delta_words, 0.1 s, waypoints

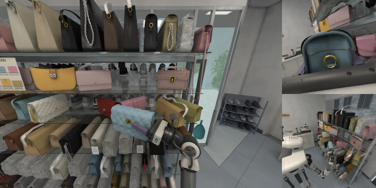R -9 249 384, -87 -20 46, 47 1 88, 73. Base. Head 0 17. Camera 1497, 0 30 96, 100 0 0

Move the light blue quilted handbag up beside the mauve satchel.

R right 6 up 55 away 1 tipaway 1 cw 1 close 8 B500499500 E504500
